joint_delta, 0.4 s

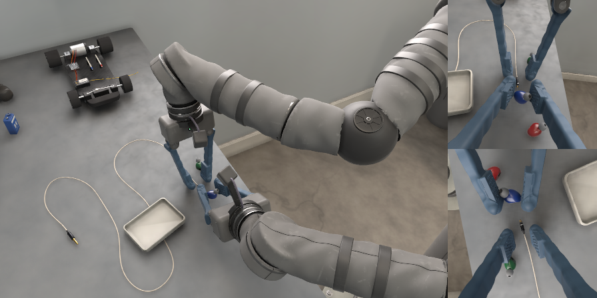R joints 68 -17 79 83 70 131 161, 548 -392 22, 0 24 -97, 100 -3 -1, 23. L joints 62 -14 -76 40 126 -53 123, 547 -334 44, -9 -86 -50, -99 10 0, 21. Camera 801 93 711, -37 -56 -74, -85 53 2

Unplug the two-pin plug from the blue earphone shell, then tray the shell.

R565532534489411549437513 L528524427564377707659491
